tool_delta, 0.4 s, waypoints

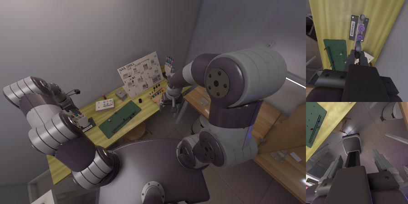R 97 561 322, 0 100 0, 99 0 14, 94. L -531 680 364, 0 100 0, -62 0 79, 17. Base. Camera 1677, 0 84 54, 100 0 0

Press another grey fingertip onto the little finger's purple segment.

R499501500 L499496520500500500483 B500500500
